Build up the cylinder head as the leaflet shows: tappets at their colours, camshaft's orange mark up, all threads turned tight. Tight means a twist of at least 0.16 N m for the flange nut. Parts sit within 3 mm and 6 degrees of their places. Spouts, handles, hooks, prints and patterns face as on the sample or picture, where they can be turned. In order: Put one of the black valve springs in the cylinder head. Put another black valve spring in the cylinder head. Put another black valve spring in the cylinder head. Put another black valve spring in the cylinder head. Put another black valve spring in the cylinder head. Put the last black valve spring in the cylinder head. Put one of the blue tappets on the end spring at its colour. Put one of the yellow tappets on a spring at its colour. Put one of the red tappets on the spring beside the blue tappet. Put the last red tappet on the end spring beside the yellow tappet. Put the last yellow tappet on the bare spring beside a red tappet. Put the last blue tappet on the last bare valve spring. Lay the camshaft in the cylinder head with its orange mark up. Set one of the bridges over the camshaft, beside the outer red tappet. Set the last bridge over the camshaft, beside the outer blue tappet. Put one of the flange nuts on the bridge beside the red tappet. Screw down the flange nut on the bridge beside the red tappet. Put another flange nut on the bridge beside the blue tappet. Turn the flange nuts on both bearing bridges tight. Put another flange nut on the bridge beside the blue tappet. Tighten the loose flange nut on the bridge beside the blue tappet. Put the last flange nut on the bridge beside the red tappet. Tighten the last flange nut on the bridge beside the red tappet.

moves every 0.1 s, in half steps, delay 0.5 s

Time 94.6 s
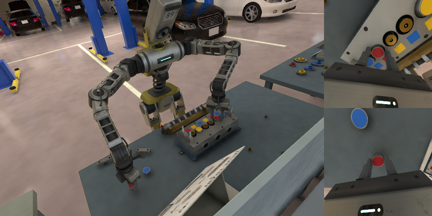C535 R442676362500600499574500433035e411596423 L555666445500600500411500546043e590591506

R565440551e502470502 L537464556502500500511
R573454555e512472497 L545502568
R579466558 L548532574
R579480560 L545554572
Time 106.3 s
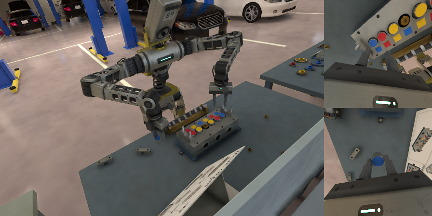C535 R481645399500600500574500433035e415581422 L564647454500600500402500520043e598581520

R595490556 L571506563502468500500
R593492556 L561528553502474500500
R591500556 L546552540500480500500
R584520550 L529566525500488498500
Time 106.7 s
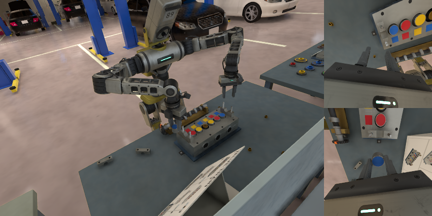C535 R501643411500600500574500433035e433578419 L580645469500600500400500495043e604581539

R574542545 L517568513500494498500
R551564530 L506554506e500510494
R531572517e538534508 L502534502500498500500
R512558507 L500514498
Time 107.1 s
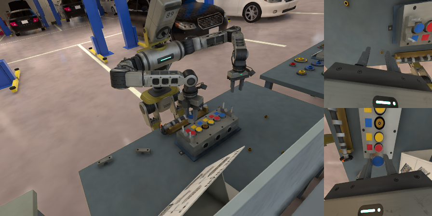C535 R524641425500600500574500433035e453576421 L595651482499600500404499471043e606585553

R504538502
R500520500
hold
hold
